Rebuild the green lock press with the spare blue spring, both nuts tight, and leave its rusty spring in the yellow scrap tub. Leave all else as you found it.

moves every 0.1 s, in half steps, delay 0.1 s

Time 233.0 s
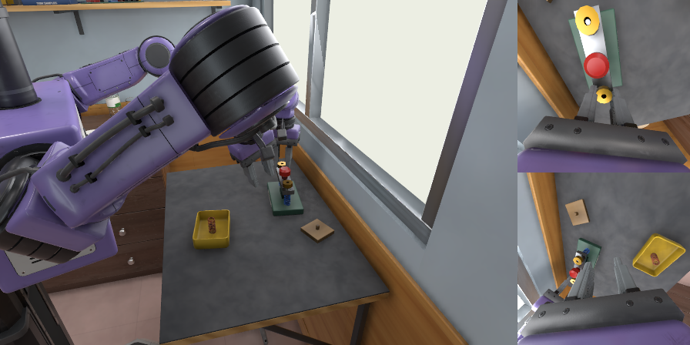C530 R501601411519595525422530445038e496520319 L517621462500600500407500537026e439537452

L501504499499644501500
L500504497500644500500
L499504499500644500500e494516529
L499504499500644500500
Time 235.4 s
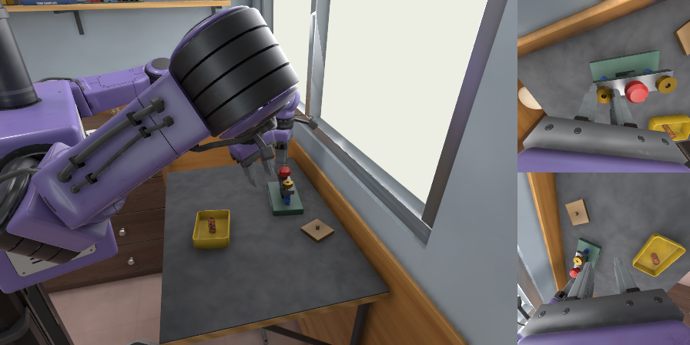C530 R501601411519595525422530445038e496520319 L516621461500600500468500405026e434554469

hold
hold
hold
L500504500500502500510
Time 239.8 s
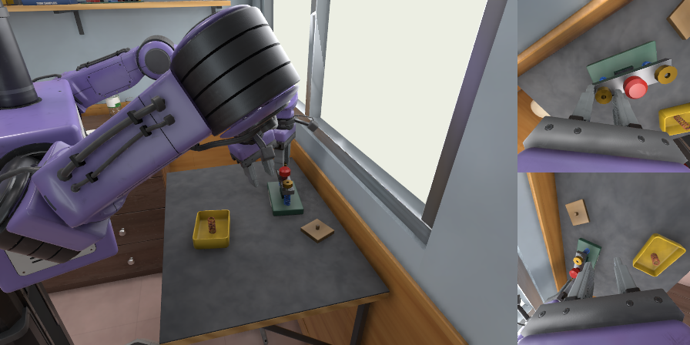C530 R501601411519595525422530445038e496520319 L517621461500600499458500409035e440536444

hold
hold
hold
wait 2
L500500500500542500500
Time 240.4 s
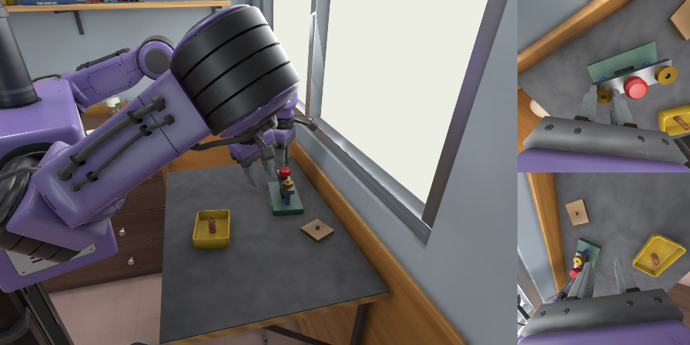C530 R501601411519595525422530445038e496520319 L517621461500600500458500409026e440536444

L500500500500586500500
L500500500500624500500
L500500500500638500500
L500500500500640500500
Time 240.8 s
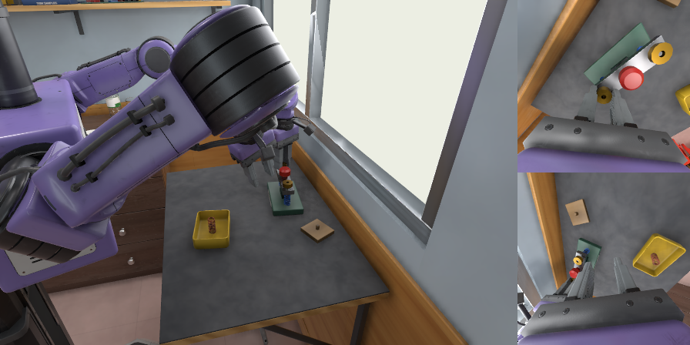C530 R501601411519595525422530445038e496520319 L517621461500600500417500444026e440536446

L500500500500642500500e490504528
L500500500500642500500
L500500500500642500500
L500500500500642500500
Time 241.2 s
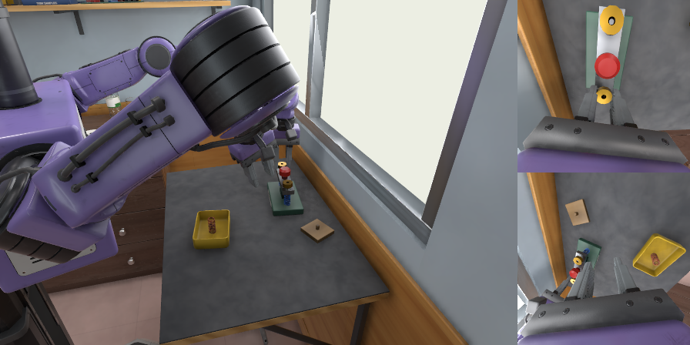C530 R501601411519595525422530445038e496520319 L517621461500600500400500510026e439537449

L500500500500640500500
L500500500500642500500
L500500500499642499500e491512532
L500500500500642500500
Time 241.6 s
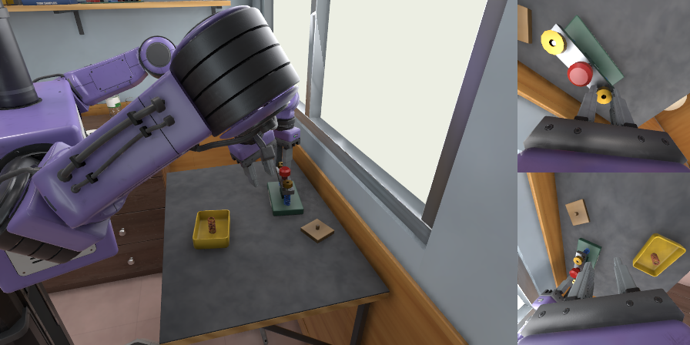C530 R501601411519595525422530445038e496520319 L517621461500600500444500583026e438538454

L500500500500642500500
L500500500500640500500
L500500500500640500500
L500500500500642500500
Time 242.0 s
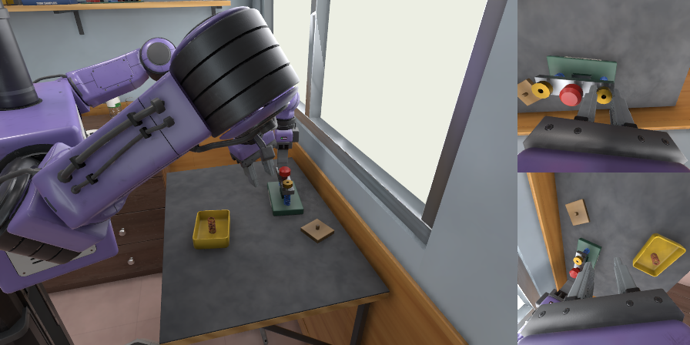C530 R501601411519595525422530445038e496520319 L517621461500600501519499598026e437540458

L500500500499642501500
L500500500499642501500e494522524
L500500500500642500500
L500500500500642500500
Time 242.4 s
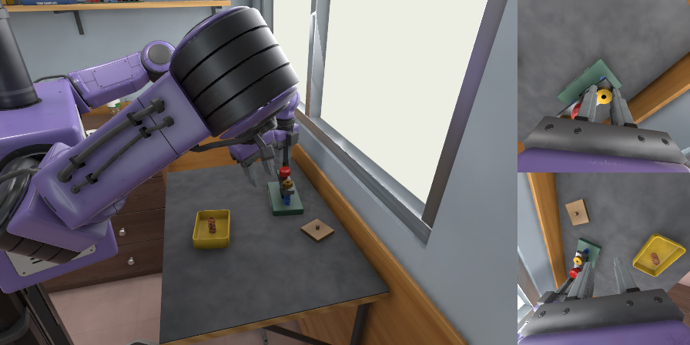C530 R501601411519595525422530445038e496520319 L517621461500600500583500556026e436543462

L500500500499642501500
L500500500500642500500
L500500500500640500500e496526520
L500500500500642500500
